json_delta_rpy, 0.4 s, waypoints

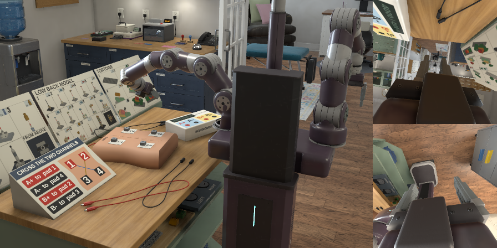R 344 -228 1054, 0 0 -100, 0 -100 0, 94. L 325 666 978, 79 -16 -59, 20 98 2, 30. Base. Camera -1510 -311 1600, 86 37 -35, 40 -92 0

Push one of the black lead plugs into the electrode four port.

{"right": {"position": {"x": 0.1, "y": 0.3, "z": 0.1}}, "left": {"position": {"x": -0.2, "y": 0.1, "z": -113.0}, "rotation": {"roll": 0.1, "pitch": -0.1, "yaw": -0.2}}, "base": {"forward": 0.1, "left": 0.1, "turn_left": 0.0}}
